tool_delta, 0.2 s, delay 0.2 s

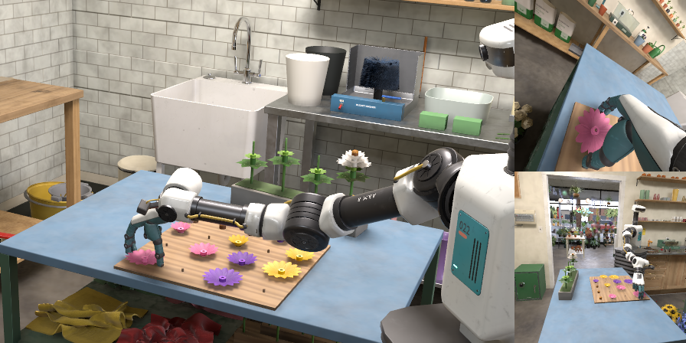R -222 775 1650, -1 100 0, -76 -1 65, 86, tips 15 -5 124, 24 96 125, 6 97 125, -10 40 66, -22 39 59. Base. Camera 1702, 2 32 95, 100 -6 0

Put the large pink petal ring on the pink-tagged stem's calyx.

R501499499500500501486t500506502i500504500m500499500r500500497l501500497 B500500500
